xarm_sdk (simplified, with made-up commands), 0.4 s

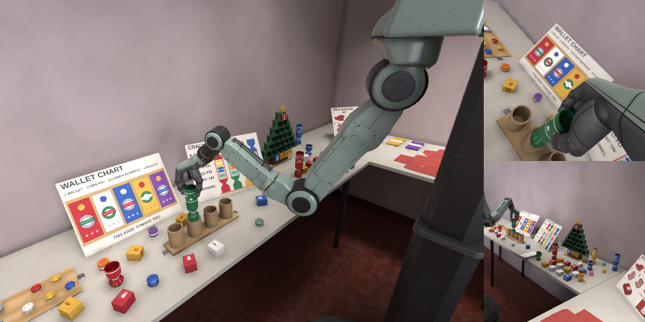R 623 281 218, 2 1 -100, 94 34 2, 40, tips 20 25 149, 31 84 150, 8 84 150, -13 52 68. Base. Camera -130 704 727, 67 -62 -42, -69 -73 -2
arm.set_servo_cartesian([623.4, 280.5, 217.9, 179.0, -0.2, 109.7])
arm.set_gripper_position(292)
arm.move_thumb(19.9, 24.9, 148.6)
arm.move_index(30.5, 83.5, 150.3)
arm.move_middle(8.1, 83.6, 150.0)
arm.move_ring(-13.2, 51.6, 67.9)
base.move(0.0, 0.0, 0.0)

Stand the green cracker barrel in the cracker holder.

arm.set_servo_cartesian([622.2, 282.0, 206.0, 178.9, 0.0, 110.2])
arm.set_gripper_position(185)
arm.move_thumb(20.7, 35.7, 146.8)
arm.move_index(29.8, 77.2, 149.1)
arm.move_middle(7.9, 78.5, 148.4)
arm.move_ring(-13.2, 51.7, 68.0)
